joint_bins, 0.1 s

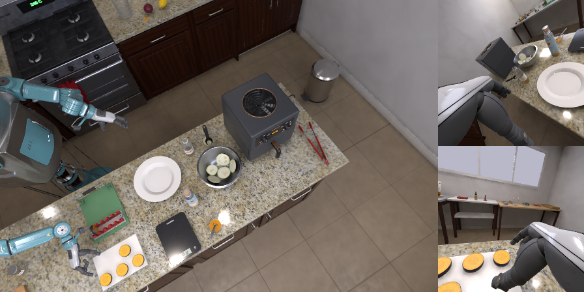R joints 43 85 -71 106 17 -77 158, 409 -619 105, 53 -26 -81, -22 -96 17, 52, tips 15 1 125, 16 92 126, 7 43 74. L joints 74 -6 -42 77 19 -106 45, 561 -15 299, 0 0 -100, -100 0 0, 96, tips 15 12 123, 21 -106 124, 4 -106 125. Torso joints 418. Base. Camera 1086 -737 1418, -2 43 -90, 99 -12 -8

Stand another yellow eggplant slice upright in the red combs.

124 125 127 120 120 133 143 137 128 128 128 128 128 128 128 128 128 128 128 128 128 128 128 128 255 128 128 128 128 128 128 128 128 128 128 128 128 128
